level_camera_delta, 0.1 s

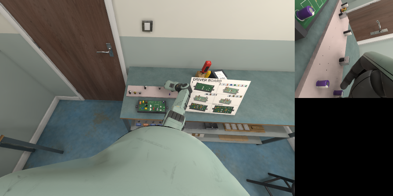R 208 862 664, 20 82 54, -91 -5 41, 10, tips 20 36 149, 21 77 150, 8 52 90, -13 48 80. Base. Camera 899, 0 84 54, 100 0 0

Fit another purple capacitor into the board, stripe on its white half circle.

R500500500500500500501t500499499i500500500m500500500r500500500 B500500500
